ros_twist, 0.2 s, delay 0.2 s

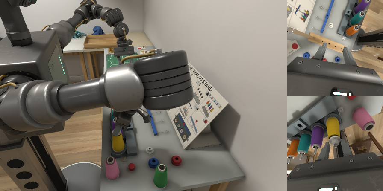R 321 -143 147, -40 15 -91, -35 -94 0, 36. L 439 232 243, 2 -42 -91, -100 -6 0, 52. Base. Camera 291 -661 675, 22 79 -57, 96 -27 1

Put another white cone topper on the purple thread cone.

right_twist: {linear: {x: 0.092, y: -0.029, z: 0.017}, angular: {x: 0.00, y: -0.01, z: -0.34}}
right_gripper: {position: 0.036}
left_twist: {linear: {x: 0.000, y: 0.000, z: 0.000}, angular: {x: 0.00, y: 0.00, z: 0.00}}
left_gripper: {position: 0.052}
cmd_vel: {linear: {x: 0.000, y: 0.000}, angular: {z: 0.00}}
